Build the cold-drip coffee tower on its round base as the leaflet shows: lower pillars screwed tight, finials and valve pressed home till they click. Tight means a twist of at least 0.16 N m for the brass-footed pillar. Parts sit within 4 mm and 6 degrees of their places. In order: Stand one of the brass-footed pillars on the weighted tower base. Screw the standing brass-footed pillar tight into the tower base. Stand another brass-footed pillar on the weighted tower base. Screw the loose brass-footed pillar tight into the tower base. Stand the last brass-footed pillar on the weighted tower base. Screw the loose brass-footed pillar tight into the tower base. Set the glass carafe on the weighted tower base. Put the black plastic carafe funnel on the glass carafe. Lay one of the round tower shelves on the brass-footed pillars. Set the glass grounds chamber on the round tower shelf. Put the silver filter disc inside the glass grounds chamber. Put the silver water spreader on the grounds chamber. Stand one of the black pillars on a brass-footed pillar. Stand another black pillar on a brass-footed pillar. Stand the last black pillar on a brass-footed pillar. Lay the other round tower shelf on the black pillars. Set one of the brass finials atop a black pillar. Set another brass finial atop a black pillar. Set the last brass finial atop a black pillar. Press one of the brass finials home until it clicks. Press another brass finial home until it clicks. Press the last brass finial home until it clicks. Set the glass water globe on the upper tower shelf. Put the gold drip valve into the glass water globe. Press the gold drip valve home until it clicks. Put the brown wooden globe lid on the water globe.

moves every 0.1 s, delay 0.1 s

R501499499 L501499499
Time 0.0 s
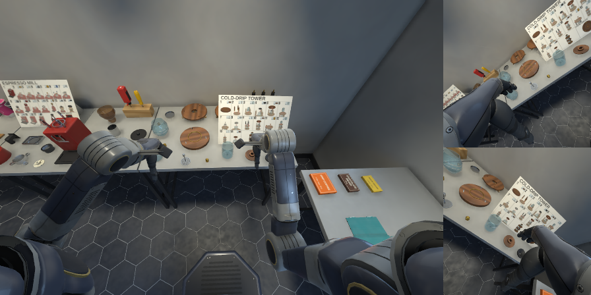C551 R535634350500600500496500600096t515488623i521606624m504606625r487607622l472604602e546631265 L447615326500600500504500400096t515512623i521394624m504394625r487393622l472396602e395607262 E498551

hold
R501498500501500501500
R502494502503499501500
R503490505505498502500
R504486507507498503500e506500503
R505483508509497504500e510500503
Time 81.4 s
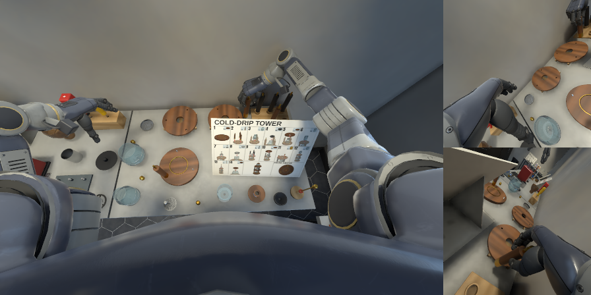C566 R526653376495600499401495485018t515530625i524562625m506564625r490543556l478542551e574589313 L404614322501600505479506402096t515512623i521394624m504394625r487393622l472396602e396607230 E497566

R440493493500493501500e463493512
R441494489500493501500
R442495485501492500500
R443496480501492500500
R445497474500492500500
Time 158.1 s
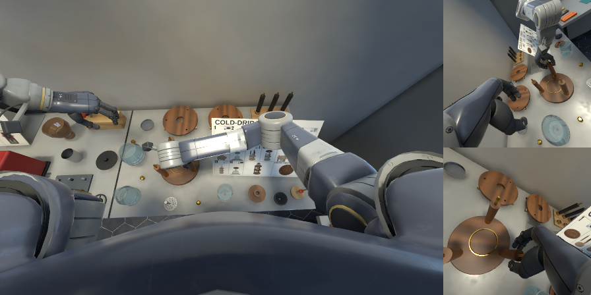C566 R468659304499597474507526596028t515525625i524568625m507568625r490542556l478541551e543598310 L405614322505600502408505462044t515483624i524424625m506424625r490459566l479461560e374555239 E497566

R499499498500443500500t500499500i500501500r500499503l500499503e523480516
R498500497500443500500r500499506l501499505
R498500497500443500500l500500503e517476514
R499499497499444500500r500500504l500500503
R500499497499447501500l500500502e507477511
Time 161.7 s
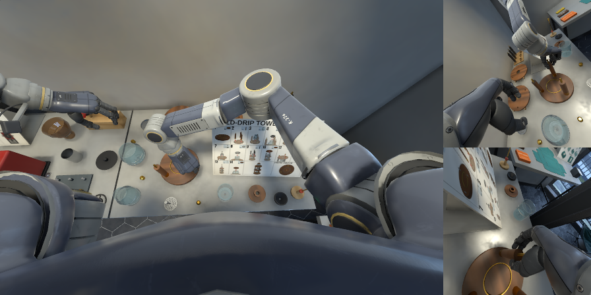C566 R468659303486596522554526420020t513529624i523565625m506564624r491540562l479539556e530577317 L405614322505600502408505462044t515483624i524424625m506424625r490459566l479461560e375555238 E497566

R500499498500557501500r500500497l500500498e527507506
R500499498500558501500i499496499r499500497l500500498
R500499499500557501500e529504505
R500499499500556501500t504512497r500501498l500501498
R500499500500555500500e523497504
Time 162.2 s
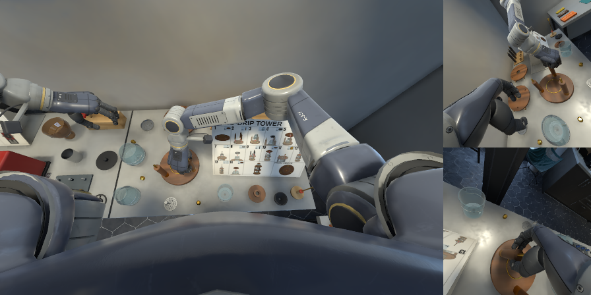C566 R468659303512596524457526414020t513529624i524564625m506564625r490540558l479540553e545580320 L405614322505600502408505462044t515483624i524424625m506424625r490459566l479461560e375555238 E497566

R500499500500553500500
R501500499500550501500t505511497r499501499l500501499
R501499499500547501500
R501499499500546500500
R501499499500546500500m500495498r500501499
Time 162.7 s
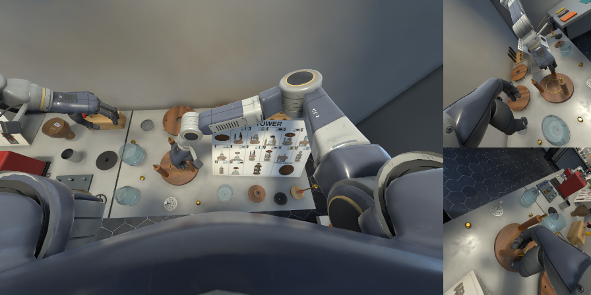C566 R468659304526597504405526484020t514530624i524565625m506564625r490542557l478541552e552579321 L404614322505600502408505462044t515483624i524424625m506424625r490459566l479461560e374555238 E497566

R501499499501548500500
R501499499501549500500
R502499499500552500500e493522491
R502499499500555500500
R502499499500557500500e482523487
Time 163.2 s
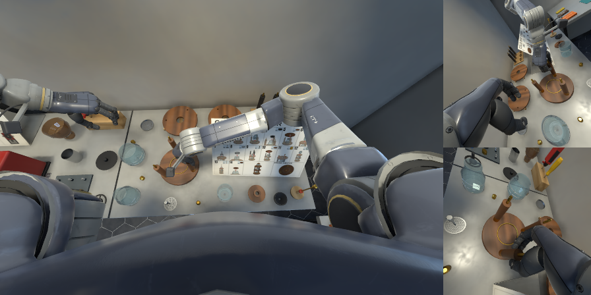C566 R468659304519597482431526567020t515530624i524565625m506564625r490542556l478541551e551589317 L404614322505600502408505462044t515483624i524424625m506424625r490459566l479461560e374555238 E497566

R502499499501557500500
R502499499501557500500e476520485
R502499499500558500500
R502499499500558500500e475517483
R502499498500557500500
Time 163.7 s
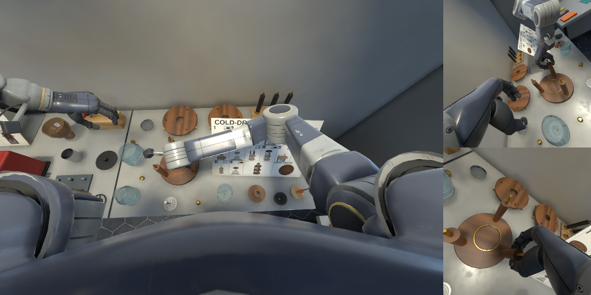C566 R468659304493597475526526593020t515530624i524565625m506564625r490542556l478541551e540600308 L404614322505600502408505462044t515483624i524424625m506424625r490459566l479461560e374555239 E497566

R502499499500540500500
R501499499500517500500
hold
R501498500
R501498500500500500500t502510498r500501499
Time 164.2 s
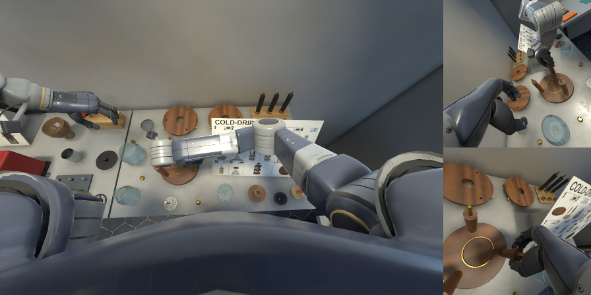C566 R468659303483597481565526571020t515530624i524565625m506564625r490542556l478541551e536603305 L404614322505600502408505462044t515483624i524424625m506424625r490459566l479461560e374555239 E497566

Rt501504499i500498499m500498499
R500499500500499500500t500499500i500501500m500501500r500499500
R500499500500495500500t500498500i500502500m500502500r500499500
R501499500500490501500t500497500i500503500m500504500e503495505
R500499500500475501500t500497500i500503500
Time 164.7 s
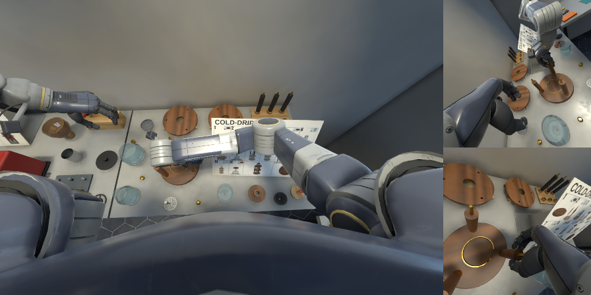C566 R468659304484597480561526575023t515528624i524566625m506565625r490542556l478541551e537602306 L404614322505600502408505462044t515483624i524424625m506424625r490459566l479461560e374555239 E497566

R499499500500457500500i500501500e515487515
R499499500500446500500t500498500i500501500m500501500r500500503l500499502
R499499499500443500500m500501501r500499504l500499503e522481517
R499499498500443500500r500499508
R499500498500444500500r500499506l501499505e520478515
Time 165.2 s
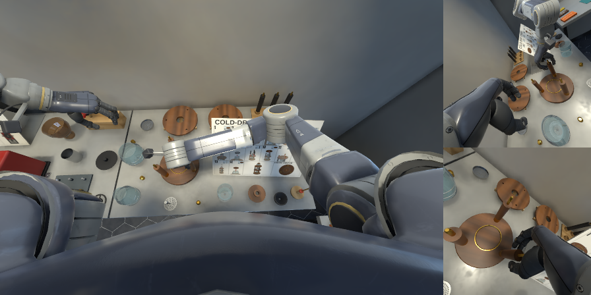C566 R468659304505597475482526595029t514525624i524569625m506568625r490541559l478540554e547594314 L404614322505600502408505462044t515483624i524424625m506424625r490459566l479461560e374555238 E497566

R498500497500444500500m500501500
R499499497500443500500r500500502l501499504e513475513
R500499497499446500500r500500502l500500502
R500499497499450501500e501474510
R500499497499452501500l500500501
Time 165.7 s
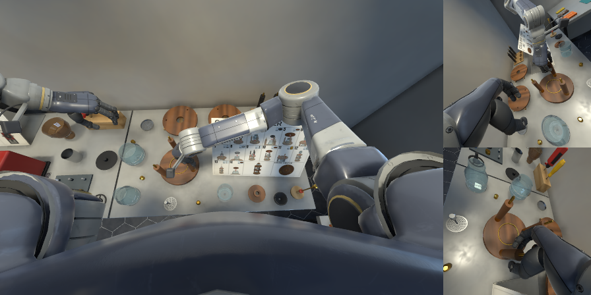C566 R468659303525596491409527533030t514525624i524569625m506569625r490541565l479539559e552580320 L404614322505600502408505462044t515483624i524424625m506424625r490459566l479461560e374555238 E497566

R500499498500454501500e494484505
R500499497500455500500
R501499497500454500500
R502499497499453500500
R503500497500451500500e485505497
